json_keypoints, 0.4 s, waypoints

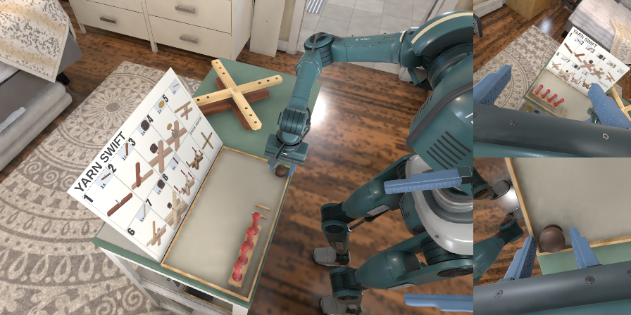R 395 -89 31, -1 0 -100, 96 -28 -1, 48. L 335 298 463, 86 -9 -50, 1 -98 21, 110. Base. Camera 523 434 777, 1 -60 -80, -100 -5 2
{"right": {"points": [395.7, -89.4, 150.6, 362.1, -80.1, 30.9, 427.0, -98.8, 30.3]}, "left": {"points": [232.0, 309.1, 522.3, 336.4, 234.4, 476.0, 334.6, 361.7, 449.3]}, "base": [0.0, 0.0, 0.000]}

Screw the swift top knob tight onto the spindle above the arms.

{"right": {"points": [395.6, -88.6, 147.7, 384.8, -86.9, 27.7, 404.5, -92.4, 27.6]}, "base": [0.0, 0.1, 0.000]}
